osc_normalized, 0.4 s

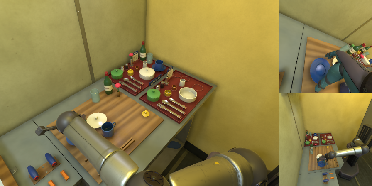R 695 37 44, 0 0 -100, 67 -74 1, 96, tips 15 -13 123, 24 106 124, 6 106 125, -10 40 66, -22 39 60. Base. Camera 256 357 707, 29 -69 -67, -92 -40 1

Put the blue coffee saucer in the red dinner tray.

[0.005, -0.004, -0.090, 0.000, 0.000, 0.000, -1.00, 0.000, 0.000, 0.000, 0.000, 0.000, 0.000, 0.000, 0.000, 0.000, 0.000, 0.000, 0.000, 0.000, 0.000, 0.000, 0.000, 0.000, 0.000]
